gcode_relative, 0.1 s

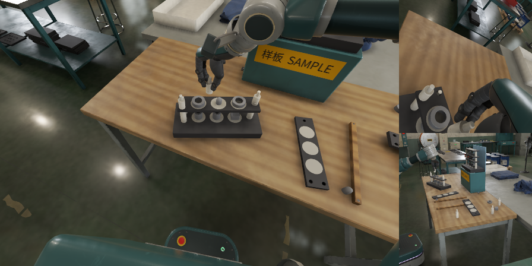R 492 45 189, -1 -2 -100, 63 77 -2, 12, tips 15 32 124, 25 58 126, 6 59 125, -10 43 56, -22 42 51. Base. Camera 123 9 504, 54 10 -84, 17 -99 0

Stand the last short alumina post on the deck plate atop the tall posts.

G91 G1 X4.3 Y21.6 Z-4.3 A-0.2 B0.0 C2.0 S0.0
